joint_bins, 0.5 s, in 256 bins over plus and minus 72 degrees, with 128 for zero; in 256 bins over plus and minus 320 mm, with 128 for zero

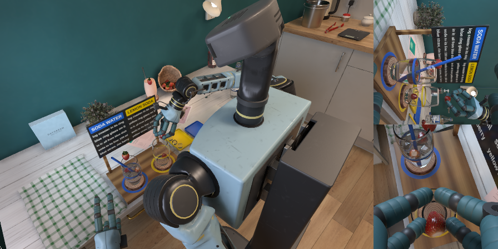R joints 65 47 -72 123 -106 62 -87, 429 -18 198, 21 56 -80, 93 -36 0, 0, tips 18 -10 128, 19 6 127, -19 18 131, -19 -17 130. L joints -42 -10 46 128 109 -72 90, 312 309 166, 86 -51 -7, 3 -8 100, 112, tips 19 66 131, 19 -66 131, -19 -66 131, -19 66 131. Torso joints 709. Base. Camera -126 384 823, 53 -54 -65, -73 -68 -4

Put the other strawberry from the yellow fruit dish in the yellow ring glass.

127 126 124 126 124 125 129 0 128 128 128 128 128 128 128 128 128 128 128 128 128 128 128 128 128 128 128 255 128 128 128 128 128 128 128 128 128 128 128 128 128 128 128 128
